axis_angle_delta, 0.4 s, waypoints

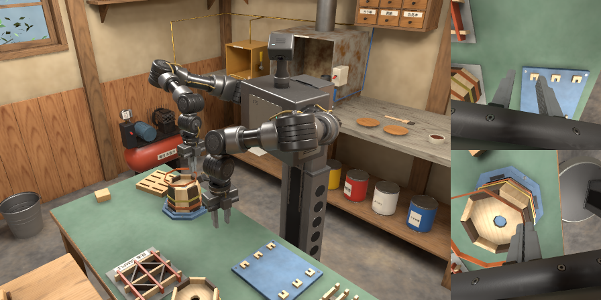R 415 -121 169, 1 0 -100, -98 -17 -1, 1. L 506 261 178, 0 0 -100, -100 0 0, 32. Base. Camera 973 1084 920, -46 -77 -45, -85 53 -3

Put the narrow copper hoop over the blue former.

right position: -1.0 0.1 -0.1; rotation: -0.08 0.77 -0.63 0.7; gripper: 0.0
left position: 0.1 0.0 -0.1
base: 0.0 0.0 0.0
